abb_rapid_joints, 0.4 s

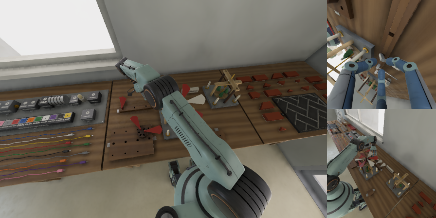R joints -29 64 40 -19 105 41, 485 214 74, -38 -50 -78, 92 -25 -29, 25, tips 0 -20 146, 18 10 147, -18 10 147. Torso joints 239. Base. Camera 41 200 671, 51 -7 -86, -15 -99 0
MoveAbsJ [-29.2,63.7,39.8,-19.1,104.9,41.3], vmax, fine, tool0;
g_MoveTo 24.8;
Set_thumb [0.0,-20.3,146.2];
Set_index [17.6,10.4,147.0];
Set_middle [-17.7,10.2,146.6];
Set_torso [239.3];
Set_base [0.0,0.0,0.0];

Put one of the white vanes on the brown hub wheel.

MoveAbsJ [-28.5,61.1,46.9,-18.3,99.3,43.4], vmax, fine, tool0;
g_MoveTo 24.9;
Set_thumb [0.0,-20.9,146.3];
Set_index [17.5,10.3,147.1];
Set_middle [-17.7,10.0,146.6];
